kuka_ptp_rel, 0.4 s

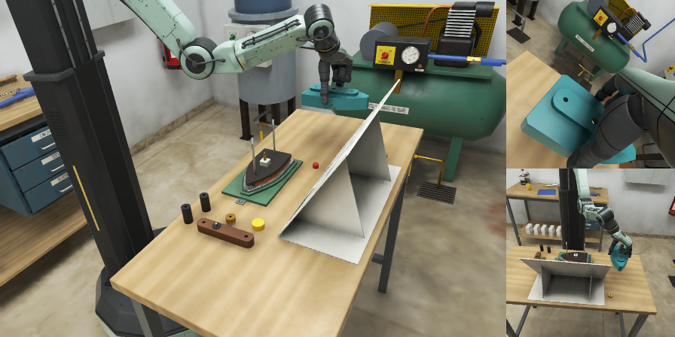R joints -2 30 81 30 -90 -61, 691 127 992, 6 -5 -100, 39 92 -2, 69, tips 19 -4 150, 19 115 150, 8 54 76, -14 52 67. Torso joints 758. Base. Camera 693 -1002 1433, -20 82 -54, 98 20 -7

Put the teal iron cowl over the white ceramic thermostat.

PTP_REL {A1 4.17, A2 -10.41, A3 20.71, A4 -9.78, A5 -3.26, A6 20.40}
GRIP(53.9)
